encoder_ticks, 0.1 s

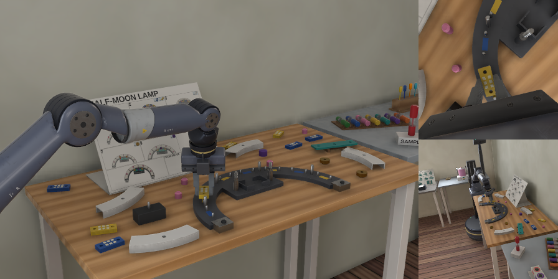R joints -3 65 29 9 79 -52, 738 64 45, 11 16 -98, 80 -60 0, 25. Torso joints 436. Base. Camera 15 -953 612, 56 76 -32, 80 -59 -1
2020,2793,2375,2149,2945,1459,25,436,0,0,2048

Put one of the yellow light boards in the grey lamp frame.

2019,2794,2383,2149,2936,1459,23,436,0,0,2048
